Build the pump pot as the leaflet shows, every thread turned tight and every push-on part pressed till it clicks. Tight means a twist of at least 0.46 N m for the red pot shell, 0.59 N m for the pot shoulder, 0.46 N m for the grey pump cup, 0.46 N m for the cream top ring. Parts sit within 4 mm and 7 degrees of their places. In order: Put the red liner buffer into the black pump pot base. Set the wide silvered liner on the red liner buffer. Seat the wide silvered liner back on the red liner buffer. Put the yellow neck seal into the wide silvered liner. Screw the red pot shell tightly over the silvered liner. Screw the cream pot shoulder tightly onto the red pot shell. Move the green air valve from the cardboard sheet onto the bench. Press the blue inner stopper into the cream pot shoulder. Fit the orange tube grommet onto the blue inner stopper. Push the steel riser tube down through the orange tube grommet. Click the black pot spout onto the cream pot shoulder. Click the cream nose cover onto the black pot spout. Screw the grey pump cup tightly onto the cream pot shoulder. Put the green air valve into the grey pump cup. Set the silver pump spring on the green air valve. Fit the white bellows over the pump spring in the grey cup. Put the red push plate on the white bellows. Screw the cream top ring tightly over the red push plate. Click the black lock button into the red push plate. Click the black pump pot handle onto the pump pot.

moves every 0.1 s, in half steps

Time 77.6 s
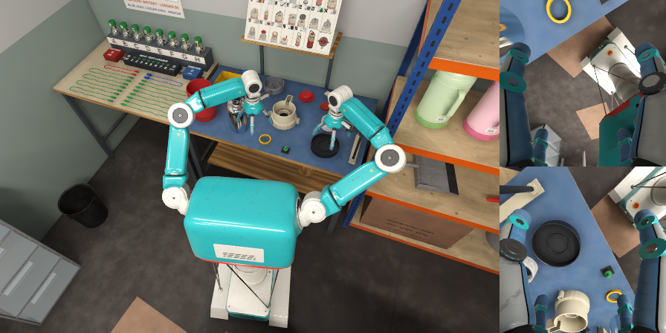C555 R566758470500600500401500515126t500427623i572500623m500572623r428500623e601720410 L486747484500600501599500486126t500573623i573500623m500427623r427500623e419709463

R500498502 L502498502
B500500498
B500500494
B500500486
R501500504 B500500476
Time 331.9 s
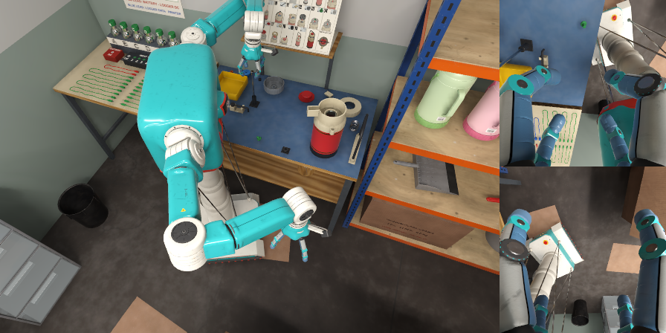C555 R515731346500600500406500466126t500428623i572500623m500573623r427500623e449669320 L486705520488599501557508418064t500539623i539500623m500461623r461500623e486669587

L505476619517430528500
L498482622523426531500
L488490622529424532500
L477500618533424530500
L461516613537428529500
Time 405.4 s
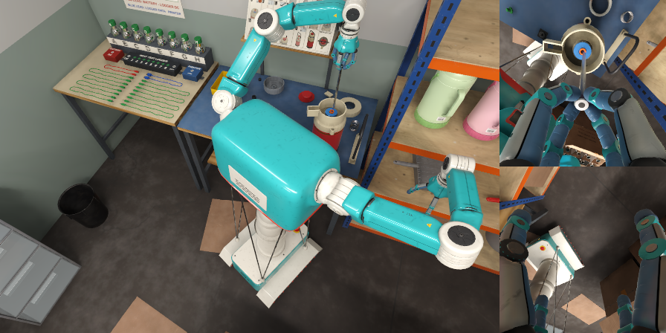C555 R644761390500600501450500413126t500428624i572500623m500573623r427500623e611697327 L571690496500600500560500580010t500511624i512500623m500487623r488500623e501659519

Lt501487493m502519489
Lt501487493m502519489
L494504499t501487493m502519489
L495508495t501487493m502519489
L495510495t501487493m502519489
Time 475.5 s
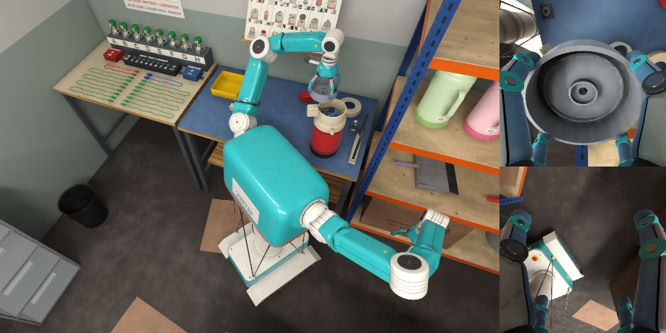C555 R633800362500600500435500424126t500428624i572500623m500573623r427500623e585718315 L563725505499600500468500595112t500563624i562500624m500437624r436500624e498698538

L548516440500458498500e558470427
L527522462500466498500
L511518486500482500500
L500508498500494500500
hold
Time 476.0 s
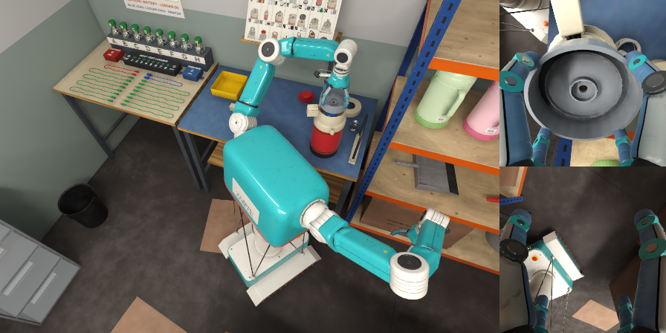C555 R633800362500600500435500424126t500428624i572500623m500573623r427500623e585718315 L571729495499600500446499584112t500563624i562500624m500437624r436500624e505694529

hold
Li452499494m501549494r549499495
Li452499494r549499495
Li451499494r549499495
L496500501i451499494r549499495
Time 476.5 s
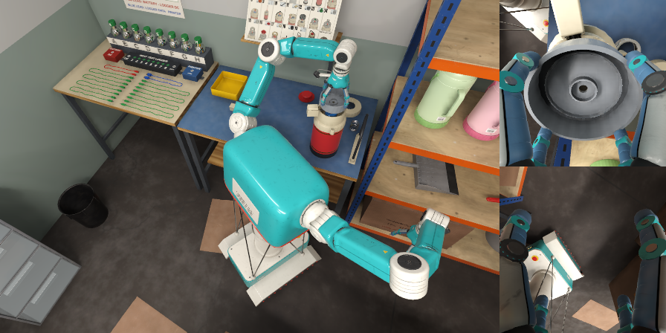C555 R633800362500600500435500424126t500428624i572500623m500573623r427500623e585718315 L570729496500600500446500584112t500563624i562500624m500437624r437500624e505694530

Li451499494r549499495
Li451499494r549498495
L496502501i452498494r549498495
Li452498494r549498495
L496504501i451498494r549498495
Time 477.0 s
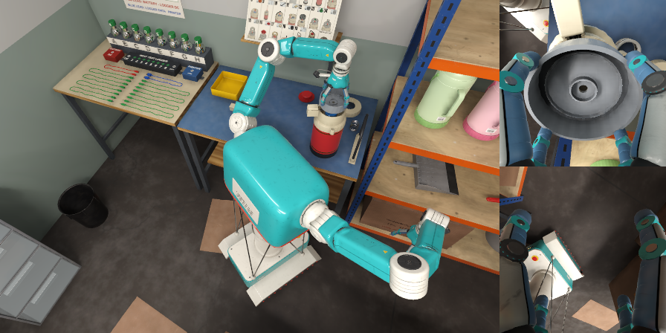C555 R633800362500600500435500424126t500428624i572500623m500573623r427500623e585718315 L570729496500600500446500584112t500563624i562500624m500437624r437500624e504694530

L496508499i451498494r549498495
L496512499i451498494r549498495
L496512501i452498494r549498495
L496512501i452498494r549498495
L498512502i452498494r549498495
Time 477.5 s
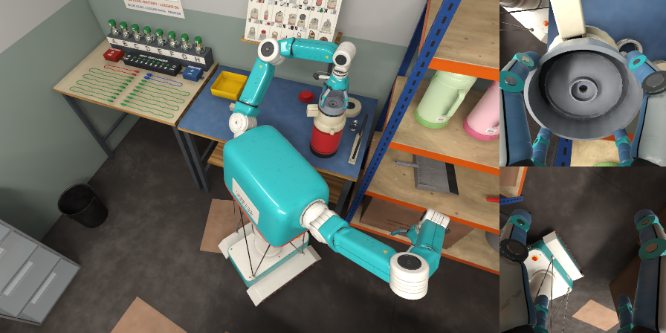C555 R633800362500600500435500424126t500428624i572500623m500573623r427500623e585718315 L570731495500600500446500584112t500563624i562500624m500437624r437500624e504695530

L498512502i451498494r549498495
L496510501i452498494r549498495
L496508501i452498494r549498495
L498508502i452498494r549498495
L498508502i452498494r549498495
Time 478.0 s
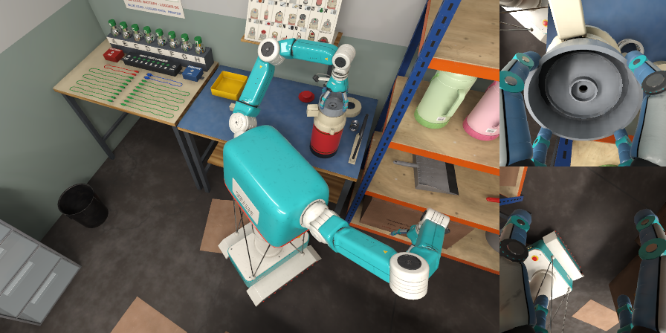C555 R633800362500600500435500424126t500428624i572500623m500573623r427500623e585718315 L570733495500600500446500584112t500563624i562500624m500437624r437500624e504695531

L496510501i452498494r549498495
L496512501i452498494r549498495
L498514502i452498494m501549495r549498496
L498502502500500502500i452498494r549498495
Li452498494r549498495
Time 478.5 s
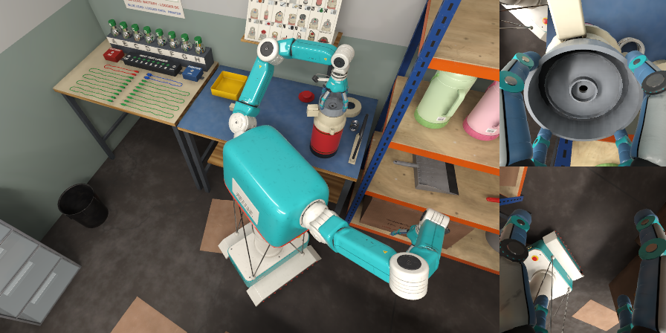C555 R633800362500600500435500424126t500428624i572500623m500573623r427500623e585718315 L570733495501600500446501584112t500563624i562500624m500437624r437500624e504695532

Li452498494r549498495
Li452498494r549498495
Li452498494r549498495
Li452498494r549498495
L498504502502516502500i452498494r549498495
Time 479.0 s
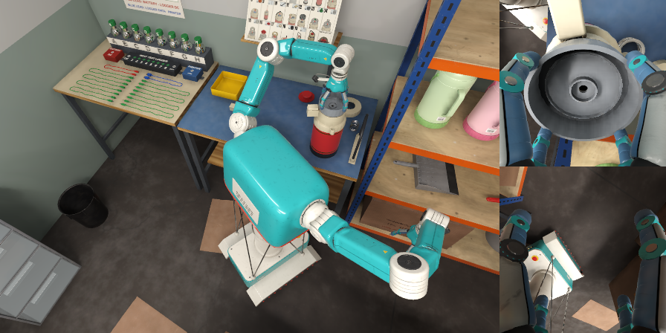C555 R633800362500600500435500424126t500428624i572500623m500573623r427500623e585718315 L570734495501600500446501584112t500563624i562500624m500437624r437500624e504695532

L498508502502542502500i452498494r549497495
L498510502500566502500i452498494r549497495
L498510502500582502500i452497494r549497495
L498510500502590502500i452497494r549497495
L498512500502594502500t500469499i452497494r549497495
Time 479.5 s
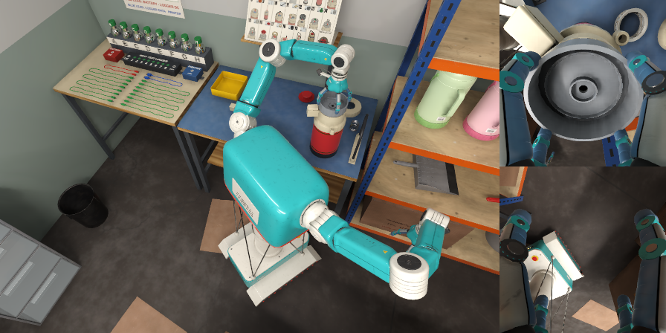C555 R633800362500600500435500424126t500428624i572500623m500573623r427500623e585718315 L570734495501600500503500600112t500563624i562500624m500437624r437500624e506700535

L498512500500594502500i452497494r549497495
L498512500500594500500i452497494r549497495
L498510500502594500500i452497494m501549494r549497495
L498510500502594500500t500469500i451497494m501549495r549497495
R500500502 L498510500500594500500i452497494m501549495r549497495
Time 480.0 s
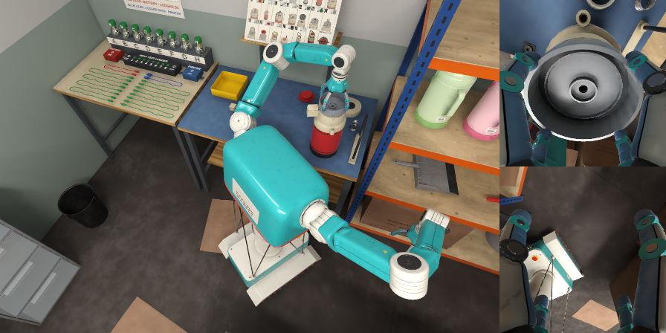C555 R633800362500600500435500424126t500428624i572500623m500573623r427500623e585718315 L570734495500600500578500562112t500563624i562500624m500437624r437500624e510705537

L496510499500596500500i452497494m501549495r549497495
L496510499500594500500i452497494m501549495r549497495
L498512500500594498500i452497494m501549495r549497495
L496510499498594498500i451497494m501549495r549497495
L496510499498594500500i451497494m501549495r549497495
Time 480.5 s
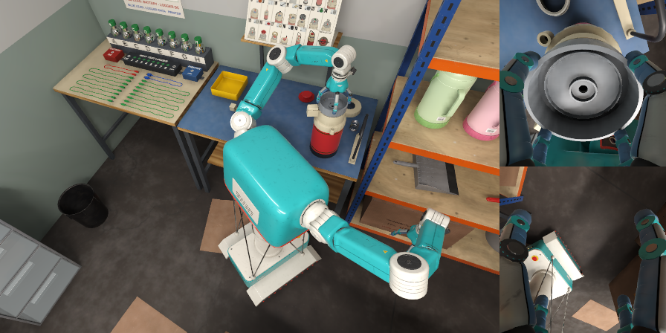C555 R633800362500600500435500424126t500428624i572500623m500573623r427500623e585718315 L570734496500600500598500481112t500563624i562500624m500437624r437500624e514711539

L496510499498594500500i451497494m501549495r549497495
L496510499498594498500i451497494m501549495r549497495
L496510499498594498500i451497494m501549495r549497495
L496510499498594500500i451497494m501549495r549497495
L496512499496594501500i452497494m501549495r549497495
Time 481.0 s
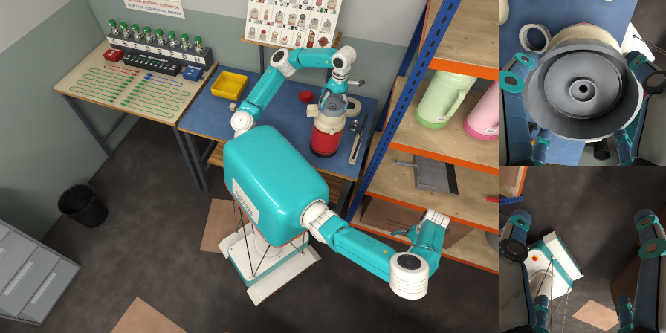C555 R633800362500600500435500424126t500428624i572500623m500573623r427500623e585718315 L570734496500600501549501413112t500563624i562500624m500437624r437500624e518716539

L496510499496594501500i451497494m501550494r549497495
L496510499496594499500i451497494m501550494r549497495
L494510499496594499500i451497494m501550495r549497495
L496510499496594501500i452497494m501550495r549497495
L496510499498594502500i452497494m501550494r549497495
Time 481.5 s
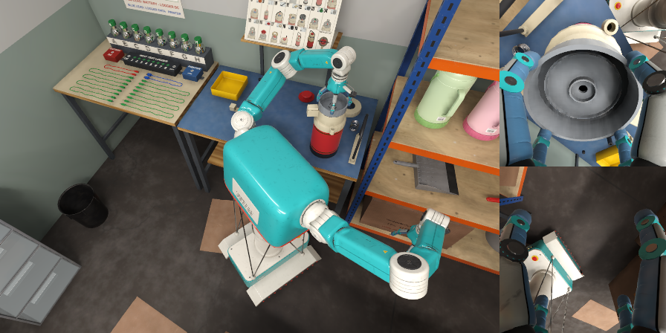C555 R633800362500600500435500424126t500428624i572500623m500573623r427500623e585718315 L570735495501600501465501406112t500563624i562500624m500437624r437500624e519718539

L496510501498594502500i452497494m501550494r549497495
L496512501495594503500i452497494m501550494r549497495
L496512501495596503500i452497494m501550494r549497495
L496510501497594504500i452497494m501550495r549497495
L496510501497594504500i452497494m501550495r549496495
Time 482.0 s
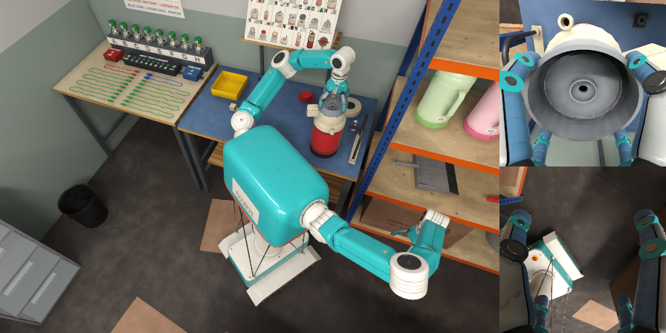C555 R633800362500600500435500424126t500428624i572500623m500573623r427500623e585718315 L570735495502600501406502466112t500563624i562500624m500437624r437500624e519718540

L496510501497586504500i452497494m501550494r549496495
L496512501499574504500i452497494m501550494r549496495
L498512502499550504500i452496494m501550494r549496495
L498510502i452496494m501550494r549496495
Li452496494m501550494r549496495
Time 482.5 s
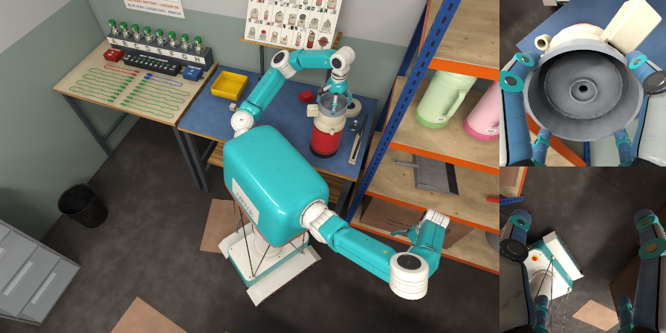C555 R633800362500600500435500424126t500428624i572500623m500573623r427500623e585718315 L570735495502600500402502519112t500563624i562500624m500437624r437500624e519718540

L498510502499502504500i452496494m501550494r549496495
Li452496494m501550494r549496495
L498502502500500500500t500473501i456497496m501545496r545497497
L498502502500500502500t500487502i480498502m501521502r521498502
L498504502499500504500t500501500i501500500m500499500r499500500e514484476
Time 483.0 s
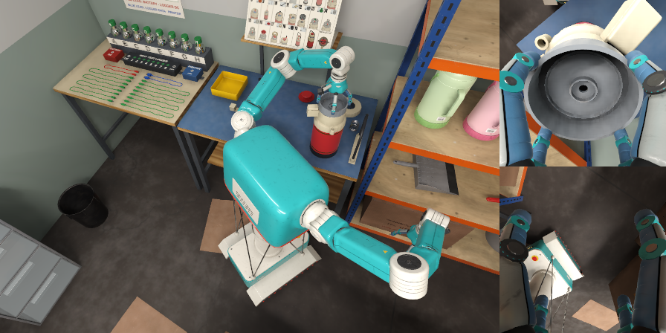C555 R633800362500600500435500424126t500428624i572500623m500573623r427500623e585718315 L570735495502600500402502520112t500563624i562500624m500437624r436500624e519718540

Lt500502500i502500500m500498500r498500500e513482476
L496504501t500502500i503500500m500497500r497500500
L498504502499482504500t500503500i503500501m500497501r497500501e506474477
L498504502500456502500t500505499i504500500m500496500r496500500e491448472
L496500501500428500500i503500500e476428465
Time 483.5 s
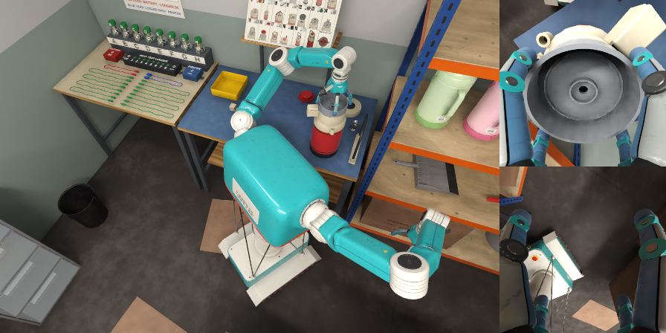C555 R633800362500600500435500424126t500428624i572500623m500573623r427500623e585718315 L570735495500600500400500505123t500568624i567500624m500432624r431500624e515712539

L494500501500406500500i502500499r500500499e475430461
L495500503500398500500i502500499
L497502504500396500500e500466467
L497502504502394500500i501500500r499500500
L496500501502394500500t500499500r499500500
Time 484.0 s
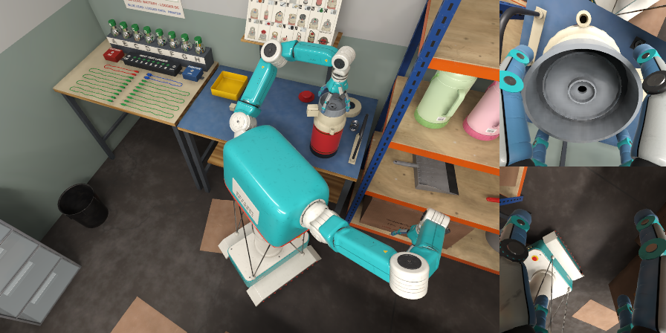C555 R633800362500600500435500424126t500428624i572500623m500573623r427500623e585718315 L570735495500600500437500422126t500571623i570500623m500431624r430500623e507700535

L498502500500396500500e506474467
L498502502500396500500
L496502501500394500500
L496502501502394500500e505472462
L498502502502394500500
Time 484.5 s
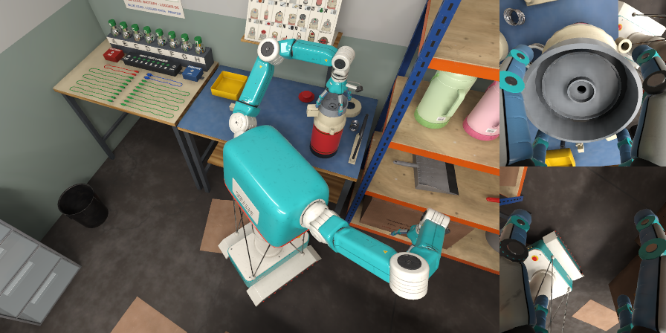C555 R633800362500600500435500424126t500428624i572500623m500573623r427500623e585718315 L570735495500600500531500405126t500570623i570500623m500431624r430500623e504694531

L498500502502396500500
L496502501500408500500
L498502502500426500500
L496502501500454500500
L498502502500480500500
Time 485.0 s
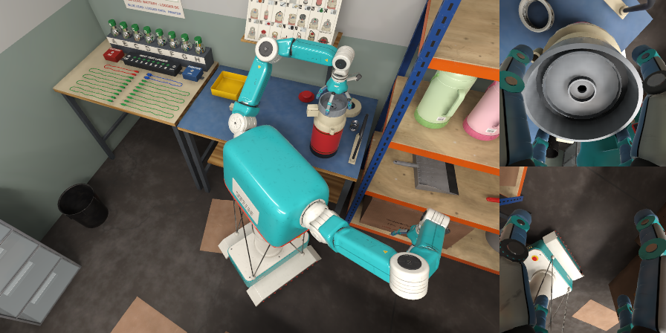C555 R633800362500600500435500424126t500428624i572500623m500573623r427500623e585718315 L570735495500600500588500452126t500570623i570500623m500431624r430500623e501690527

hold
Lt500498501i499500500m500501500r501500500
Lt500494501i495500500m500504500r505500500
Lt500495500
Li496500500m500504500r504500500
Li496500500m500503500r504500500
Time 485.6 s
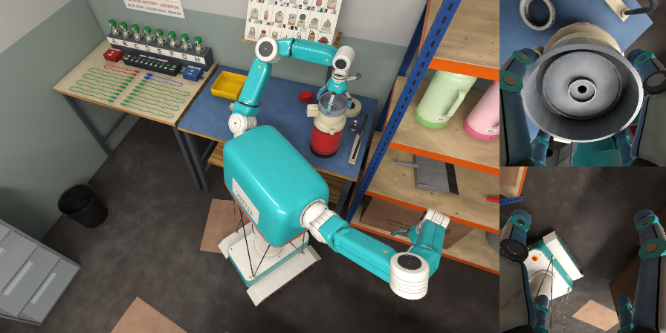C555 R633800362500600500435500424126t500428624i572500623m500573623r427500623e585718315 L570735495500600500589500454117t500565623i565500623m500435624r435500623e501690527

L496500501t500503500i501500500m500499500r504500500
Lt500499501i497500501m500502501r502500501
Lt500486503i478500503m500522503r521500503
Lt500472501i458500499m500541499r539500499
Lt500466499i449500494m500550494r550500494
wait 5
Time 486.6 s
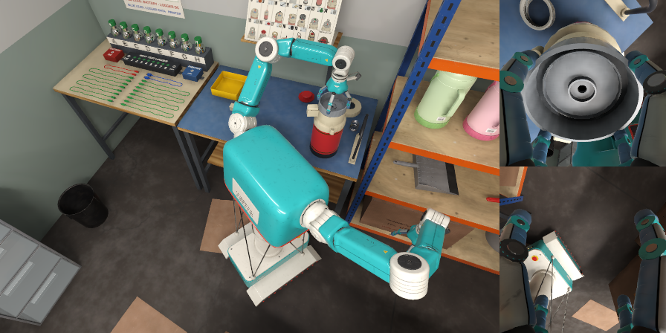C555 R633800362500600500435500424126t500428624i572500623m500573623r427500623e585718315 L570735495500600500588500453112t500563624i563500624m500437624r438500624e501690527

L496506501500512500500
L496512501500530498500
L496516501500546500500
L498520502500558500500
L498520502500566500500
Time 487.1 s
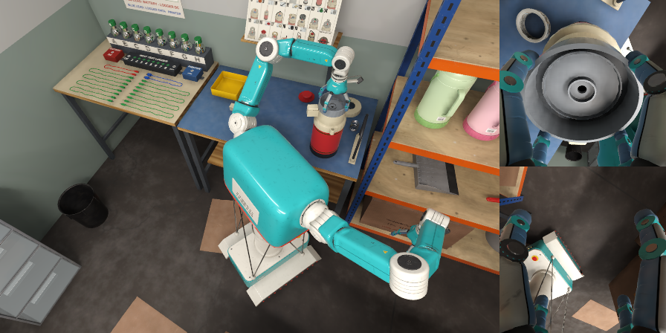C555 R633800362500600501435500424126t500428624i572500623m500573623r427500623e585718315 L570736495500600500570500429112t500563624i564500624m500437624r438500624e503693529

L498522502498570500500
L498522502498570500500
L498522502500568500500
L498522502500568500500
L498522502498570500500
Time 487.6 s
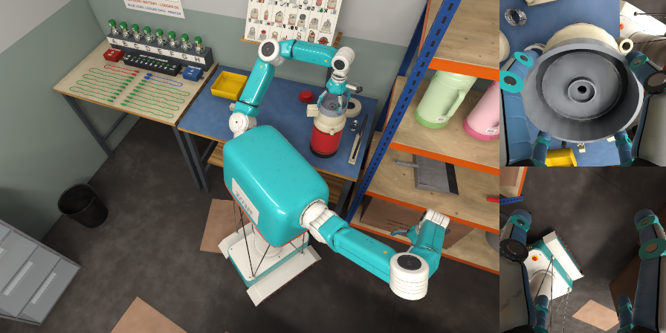C555 R633800362500600501435500424126t500428624i572500623m500573623r427500623e585718315 L570736495500600501515501401112t500563624i563500624m500437624r438500624e505697533

L498522502498570500500
L498522502498568502500
L498522500498568502500
L498522500498568500500
L498522500498570500500
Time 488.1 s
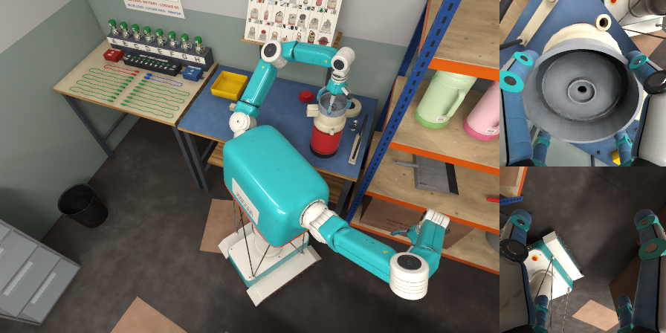C555 R633800362500600501435500424126t500428624i572500623m500573623r427500623e585718315 L570736495501600501454501411112t500563624i563500624m500437624r438500624e508702536

L498522500498570502500
L498522500498568502500
L498524500498568502500
L498522500498570502500
L498522500496570501500
